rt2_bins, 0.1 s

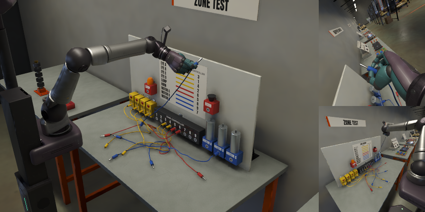R 573 -413 563, 76 -48 -43, -54 -84 0, 3, tips 18 33 107, 19 57 109, 7 45 63, -10 43 56, -22 42 51. Base. Camera -447 -1404 1077, 56 69 -45, 77 -64 -2

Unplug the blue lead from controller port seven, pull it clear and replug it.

0 125 117 115 130 132 125 255 128 127 129 128 129 129 128 128 128 128 128 128 128 128 128 128 128 128
